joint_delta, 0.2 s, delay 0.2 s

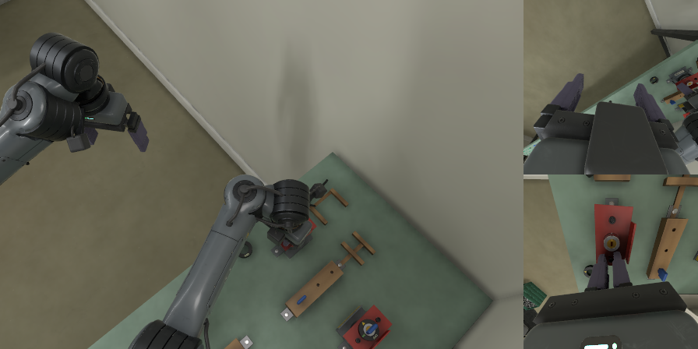R joints 13 3 14 77 71 -90 125, 426 -420 83, 0 0 -100, -49 -87 0, 14. L joints 33 -16 -38 77 23 -114 19, 504 -73 293, 0 0 -100, 0 -100 0, 94. Torso joints 602. Base. Camera 175 -411 910, 43 7 -90, 16 -99 0

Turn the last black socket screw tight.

R485520475522476470456500 B500500500
